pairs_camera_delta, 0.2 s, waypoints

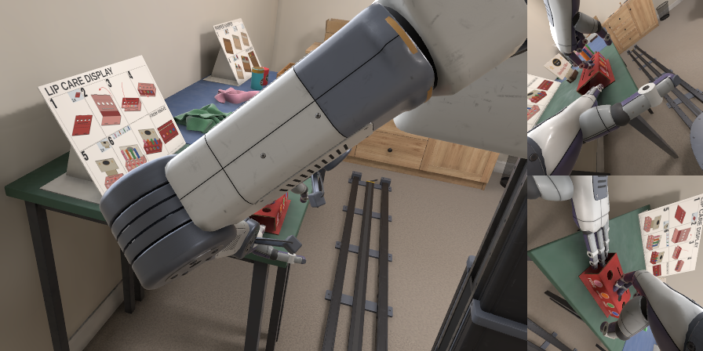R 56 54 972, 18 49 85, -98 0 21, 59, tips 15 9 125, 24 83 125, 6 84 125, -10 40 66, -21 39 59. L -31 202 883, -6 83 56, -15 54 -83, 96, tips 123 -21 42, 26 -150 88, 3 -163 88, -19 -152 87, -39 -124 84. Base. Camera 1350, 10 -88 -46

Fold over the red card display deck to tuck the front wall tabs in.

R: position x=-1 y=+0 z=+2 rotation rx=-0.2 ry=+0.1 rz=-0.2 grip=-1 thumb thumb_x=+0 thumb_y=+0 thumb_z=+0 index index_x=+0 index_y=-5 index_z=+0 middle middle_x=+1 middle_y=+4 middle_z=+0 ring ring_x=+0 ring_y=+0 ring_z=-1 little little_x=+0 little_y=+0 little_z=+0 | L: position x=-3 y=+18 z=+0 rotation rx=-6.2 ry=-1.4 rz=-1.1 thumb thumb_x=+0 thumb_y=+0 thumb_z=+1 index index_x=+8 index_y=+10 index_z=+12 middle middle_x=+10 middle_y=+9 middle_z=+13 ring ring_x=+4 ring_y=+9 ring_z=+12 little little_x=+0 little_y=+1 little_z=+1 | base forward=+0 left=+0 turn_left=+0.0
